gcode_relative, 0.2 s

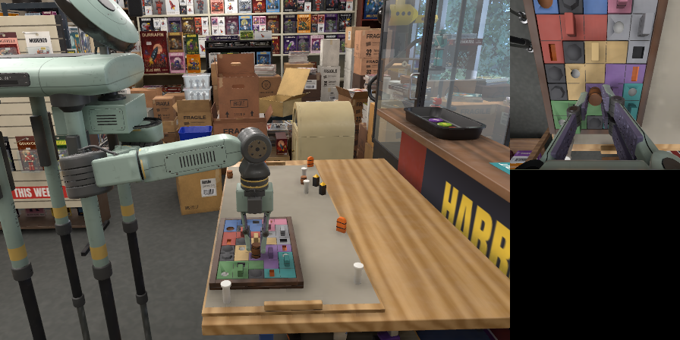R 564 -308 66, 0 0 -100, 100 -1 0, 21. Base. Camera 565 -1132 550, 0 94 -34, 100 -1 -2

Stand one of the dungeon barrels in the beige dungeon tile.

G91 G1 X0.1 Y0.1 Z-4.3 A0.0 B0.0 C0.0 S10.3
